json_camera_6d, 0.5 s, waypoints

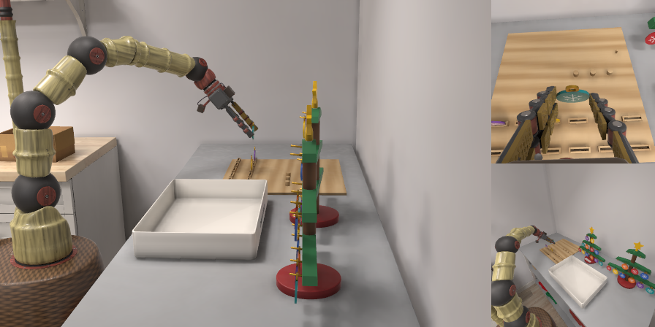R 12 -117 1934, 65 74 14, -10 27 -96, 47. Base. Camera 1410, -3 -96 -26
{"arm": {"position": [0.012, -0.117, 1.934], "rotation": [0.749, -0.611, -0.256, -0.105, 0.273, -0.956], "gripper": 0.047}, "base": [0.000, 0.000, 0.000]}

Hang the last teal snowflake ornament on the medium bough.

{"arm": {"position": [0.014, -0.066, 1.737], "rotation": [0.781, -0.570, -0.255, -0.120, 0.264, -0.957], "gripper": 0.043}, "base": [0.000, 0.000, 0.000]}
